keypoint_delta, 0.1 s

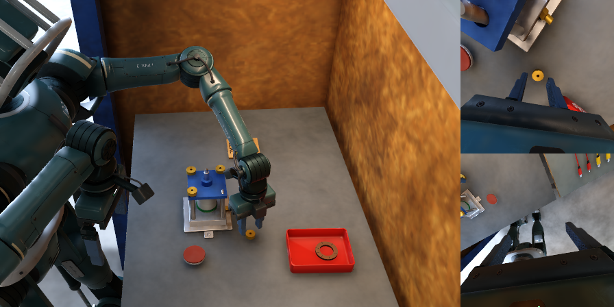R -205 738 628, 0 100 0, -17 0 -98, 110. L 69 1062 927, -1 100 0, 88 0 48, 39. Base. Camera 1105, 1 66 75, 100 -2 0

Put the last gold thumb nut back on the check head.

R500501500 L499519500500500501500500501 B500500500
